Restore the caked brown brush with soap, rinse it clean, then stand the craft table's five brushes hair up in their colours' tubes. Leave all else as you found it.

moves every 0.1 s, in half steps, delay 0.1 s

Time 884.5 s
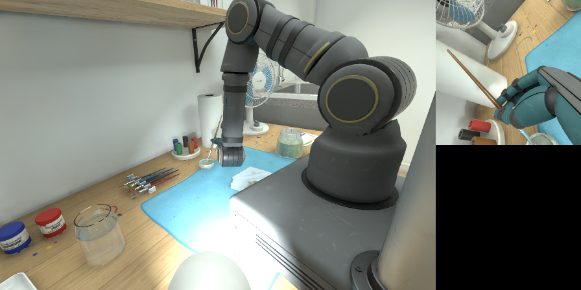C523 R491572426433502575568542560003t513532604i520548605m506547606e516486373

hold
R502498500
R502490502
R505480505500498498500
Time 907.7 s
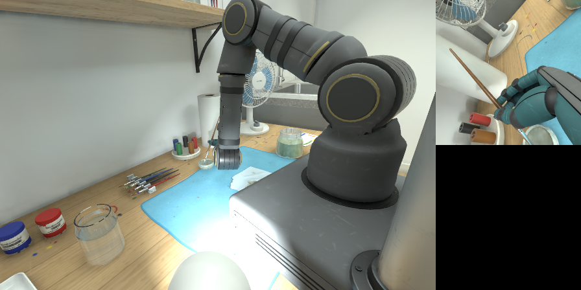C523 R488572424433502575569541560003t513532604i520548605m506547606e515486373

R540498541
R500500500e495500493
R462500460
R465500464
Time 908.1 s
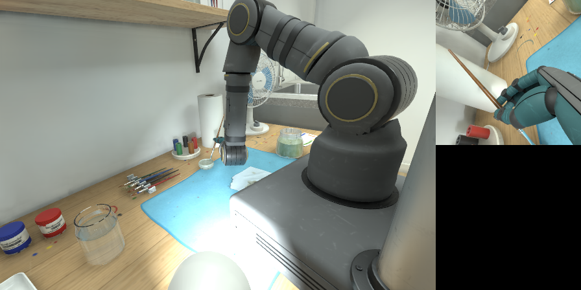C523 R490572426433502574569541560003t513532604i520548605m506547606e515486373

R502500502
R537500538
R540500541
R500500498
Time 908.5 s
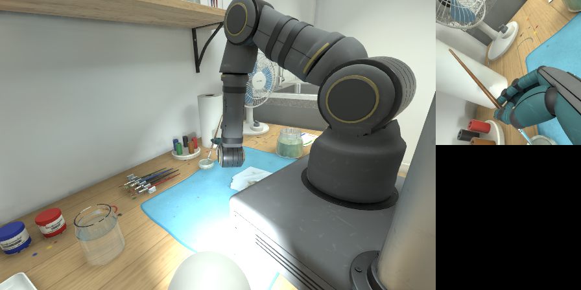C523 R493572429433502575569541560003t513532604i520548605m506547606e516486374

R460500459
R465500464
R502500502
R537500536
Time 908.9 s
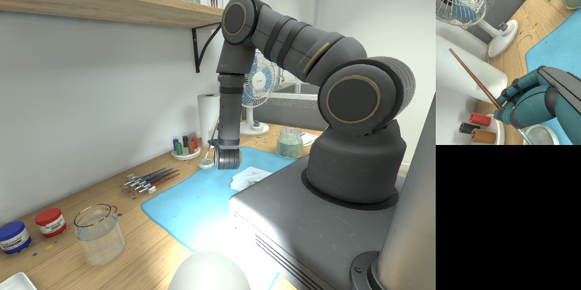C523 R489572424433502575569541560003t513532604i520548605m506547606e514486372

R540500541
R500500500
R462498460
R465498464
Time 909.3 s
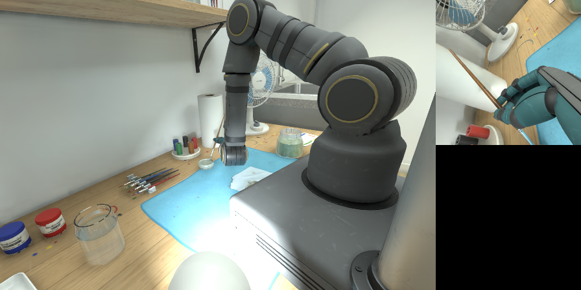C523 R490572426433502574569541560003t513532604i520548605m506547606e515486373

R502500502
R537500538
R540500541
R504500503
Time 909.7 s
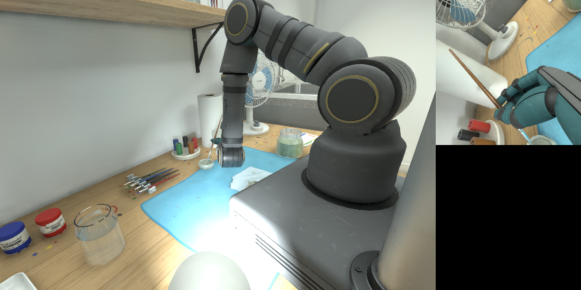C523 R493572428433502575569541560003t513532604i520548605m506547606e517486374

R465500464
R467500467
R496500497
R516500517
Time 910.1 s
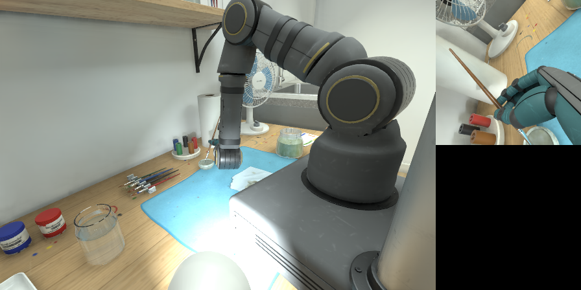C523 R488572424433502575569541560003t513532604i520548605m506547606e515486373

R514498514
hold
hold
hold
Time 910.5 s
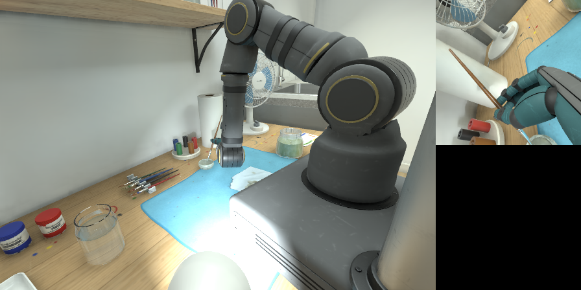C523 R490572426433502575569541560003t513532604i520548605m506547606e516486373

R509500509
R512500514
R489500490
R461500462
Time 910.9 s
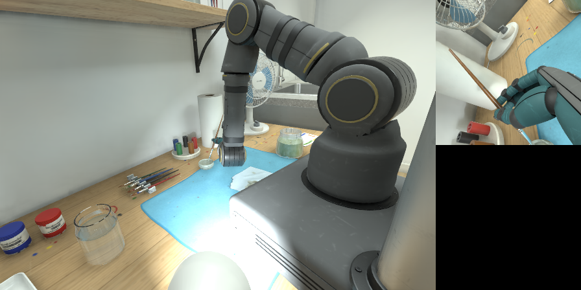C523 R492572428433502575569541560003t513532604i520548605m506547606e516486374

R472500471
R507500507
R537500538
R538500540
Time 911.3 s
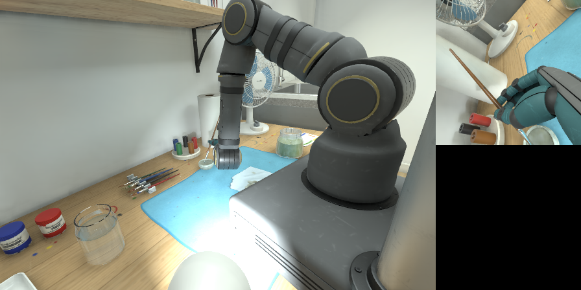C523 R490572426433502575569541560003t513532604i520548605m506547606e515486373

R500500500
R462498460
R467500465
R502500502
